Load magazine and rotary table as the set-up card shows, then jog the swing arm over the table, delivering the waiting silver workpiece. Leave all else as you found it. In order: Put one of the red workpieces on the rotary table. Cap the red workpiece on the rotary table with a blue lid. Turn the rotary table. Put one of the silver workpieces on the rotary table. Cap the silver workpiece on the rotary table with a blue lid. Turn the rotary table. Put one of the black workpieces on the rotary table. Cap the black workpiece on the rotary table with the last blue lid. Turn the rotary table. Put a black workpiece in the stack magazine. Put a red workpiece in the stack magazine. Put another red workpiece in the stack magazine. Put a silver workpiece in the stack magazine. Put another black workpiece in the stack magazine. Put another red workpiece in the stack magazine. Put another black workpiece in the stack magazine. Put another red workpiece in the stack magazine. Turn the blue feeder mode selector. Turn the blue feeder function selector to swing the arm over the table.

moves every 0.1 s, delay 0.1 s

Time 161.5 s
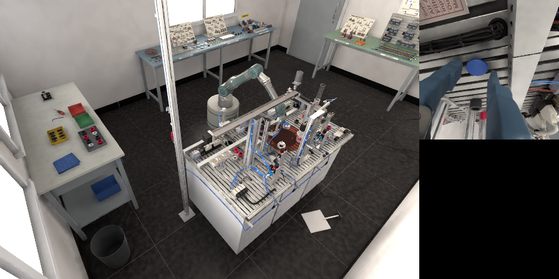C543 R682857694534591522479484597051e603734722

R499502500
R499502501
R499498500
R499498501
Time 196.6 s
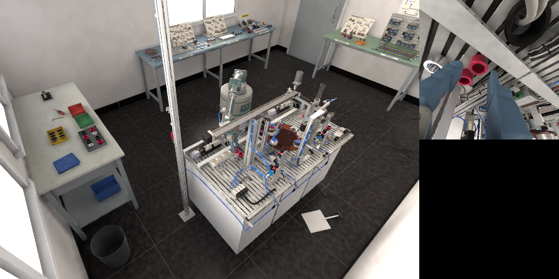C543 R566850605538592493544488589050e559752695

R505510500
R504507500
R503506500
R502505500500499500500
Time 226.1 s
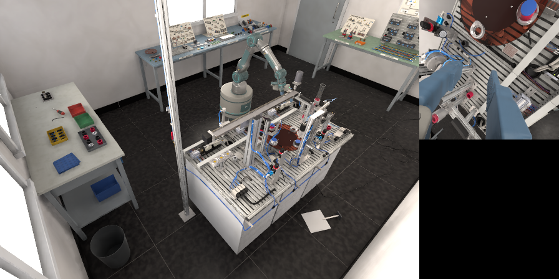C543 R666794682528591470430541558051e599683766

R438522472506527491500
R438522470506527491500
R439522469505528491500
R440522468505528491500
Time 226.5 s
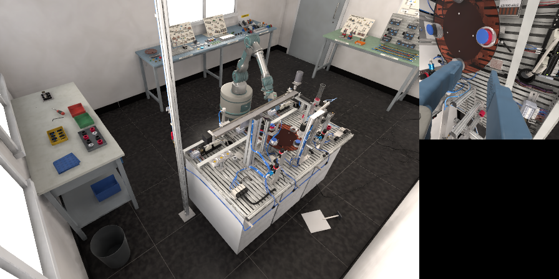C543 R639804669529590467467542585051e593684759

R441522467505528491500
R442522464504528491500
R443522461504529491500
R445522459504529490500
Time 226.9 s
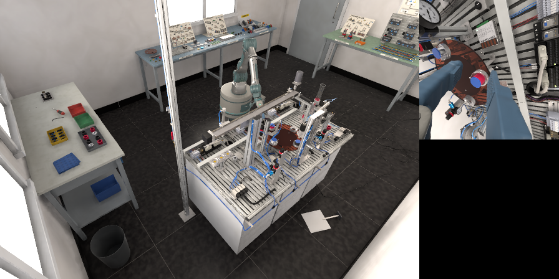C543 R613814653527589462512536592051e587689745

R448522456503529490500
R451521453502529490500
R454521450502529490500
R456521447502529490500
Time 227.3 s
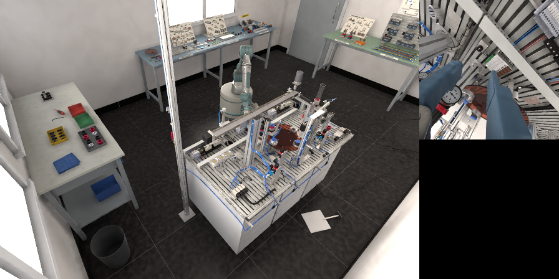C543 R588826630522587455561524576051e578700728

R459521444501529490500
R463520442500528490500
R466519439500528491500
R468518439500527491500
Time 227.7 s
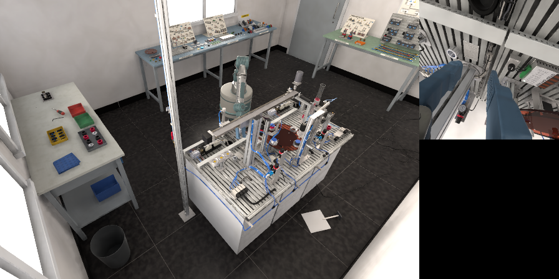C543 R573834607516586451587512548051e571716712

R474516444499524492500
R478514452499521493500
R485509464498516495500
R491505476498510497500
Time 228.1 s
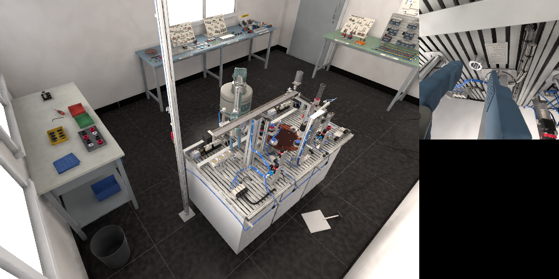C543 R563841587509585447598501518051e568734701

R497501488499505499500
hold
hold
hold
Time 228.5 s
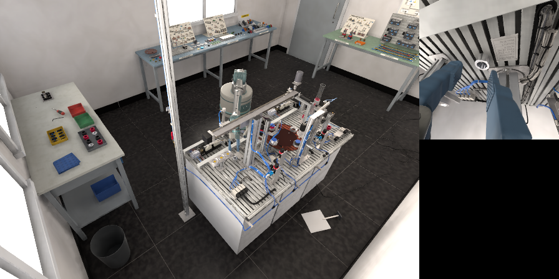C543 R562842583508584447599500514051e568737699

hold
hold
R501498502
R502498502
hold
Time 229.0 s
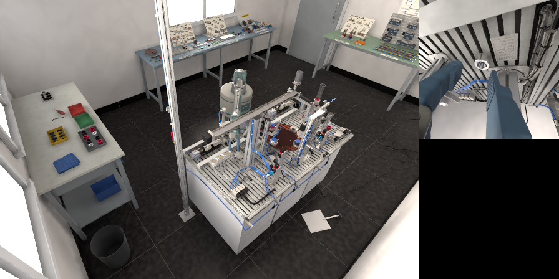C543 R562842584508584446599500514051e568737699

hold
hold
R502508496
R503517490
R503521487
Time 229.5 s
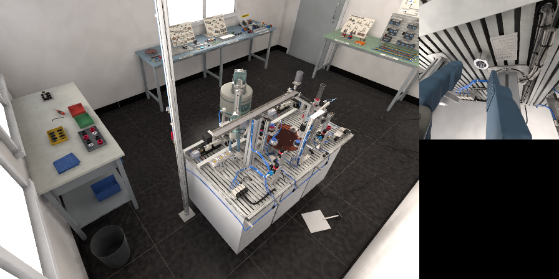C543 R563846581508584447599500514051e568741697

R502517489499500500500
R502514492
R502511493
R501508495
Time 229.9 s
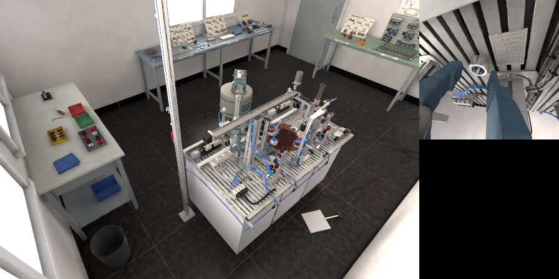C543 R564853577508584446599500514051e569751694

R500505496
R499504497
R499503498
R499501500
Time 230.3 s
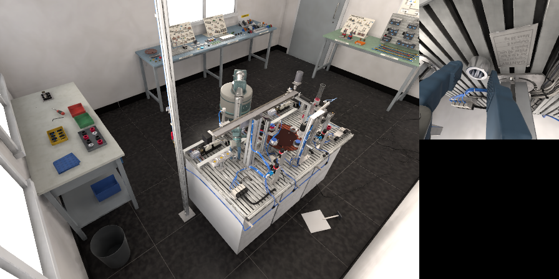C543 R564856574508584446599500514051e569755692

R500499501
R500498502500500500480
hold
hold
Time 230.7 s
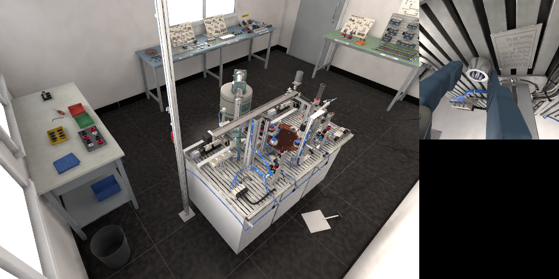C543 R564857574508584446599500514049e568755692

hold
hold
hold
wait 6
R499486508
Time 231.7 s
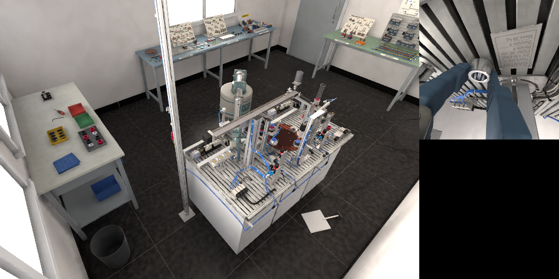C543 R564857574508584446599500514038e568755692

R499473516
R501464530499499500500
R505465543500497499500
R513469555501495499500
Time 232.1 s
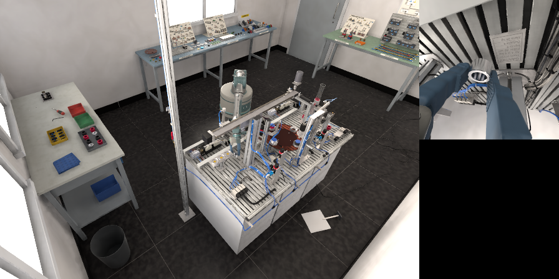C543 R564846583508583445599500515038e568735700

R521474563502493499500
R528477566502492499500
R533477564502492498500
R539476560503492498500
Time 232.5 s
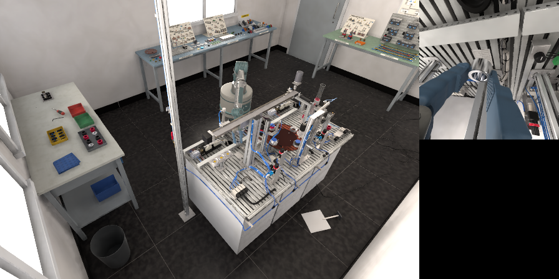C543 R573834610514584447597499524038e572712715

R545475555503491499500
R551475551502491499500
R555475547502492499500
R556475544502492499500
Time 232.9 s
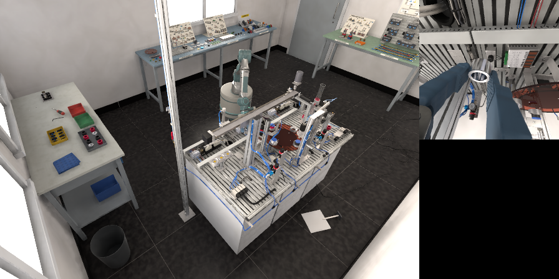C543 R593824633521585451594497535038e581697732

R557475542502492499500
R559474541502492500500
R560474539502492500500
R561474537502492500500
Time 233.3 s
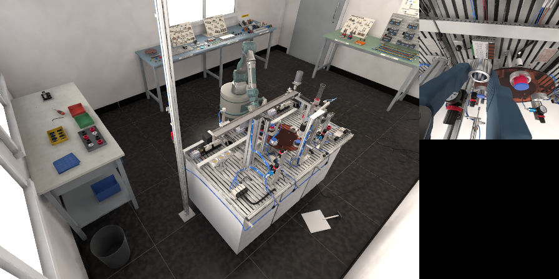C543 R617813650525586455589497545038e590688747

R561474535501493500500
R562473535501493500500
R563473534501493500500
R563473533501494500500
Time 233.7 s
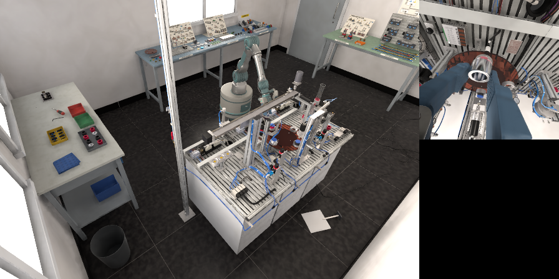C543 R643802666529587459584497554038e595684760

R563473532501494500500
R564472531500494500500
R564472530500494500500
R564473530500495499500
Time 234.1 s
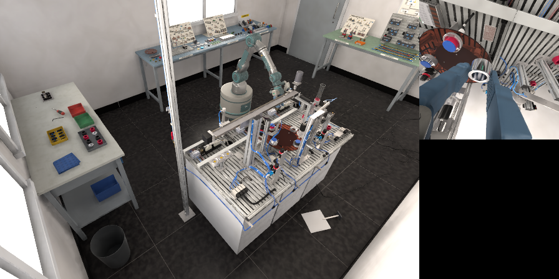C543 R670791679531587462580498560038e600683767

R564474530499495499500
R564473530499495499500
R564473529499495500500
R564473529499495499500
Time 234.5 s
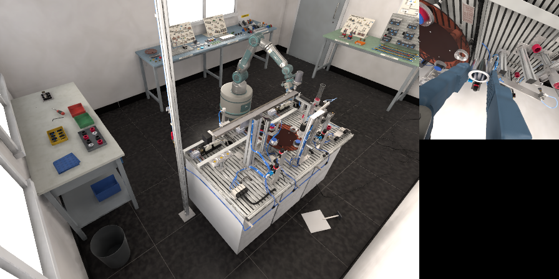C543 R698780692534587463576499566038e609685770

R565473529499495499500
R563473529499496499500
R563473528499496498500
R562474528498496498500
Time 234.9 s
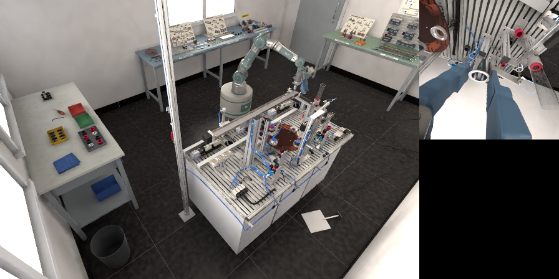C543 R726769705536586464571500570038e622689770

R561474528498496498500
R555476526498497498500
R547479522499498498500
R534484515499498498500
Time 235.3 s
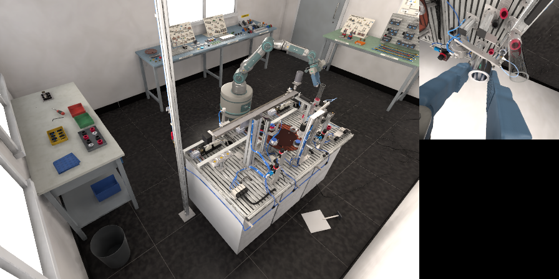C543 R752759717538585463568501573038e638698771

R521489510499498498500
R509493505
hold
hold
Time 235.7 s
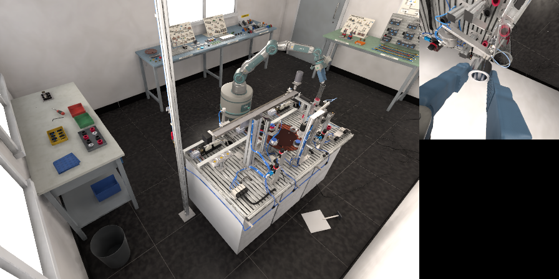C543 R760756721540584463567501575038e642701772

hold
hold
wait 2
R497498499
R496498499
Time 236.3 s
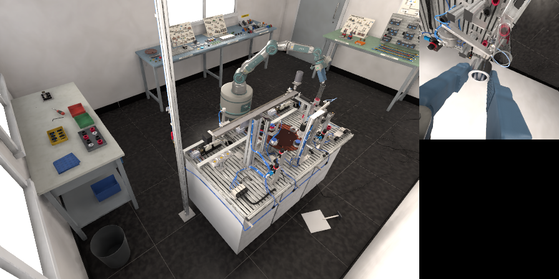C543 R760756720540584463567500575038e642701772

hold
hold
hold
R507504506501500499500
